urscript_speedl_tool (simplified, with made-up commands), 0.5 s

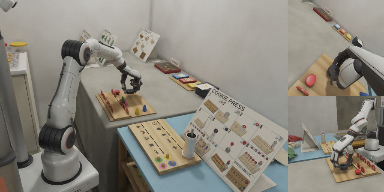R -57 644 1412, -1 100 -1, 86 1 51, 47, tips 21 31 176, 34 100 178, 9 99 178, -14 57 86, -30 57 78. Base. Camera 1520, 2 44 90, 100 -6 0

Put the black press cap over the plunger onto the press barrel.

speedl(in_tool([0.001, 0.000, -0.004, 0.00, 0.00, 0.00]), a=5)
rq_move(196)
set_thumb([0.000, 0.000, 0.000])
set_index([0.000, 0.000, 0.000])
set_middle([0.000, 0.000, 0.000])
set_ring([-0.002, 0.002, -0.009])
set_little([-0.003, 0.003, -0.010])
set_base([0.000, 0.000, 0.000])
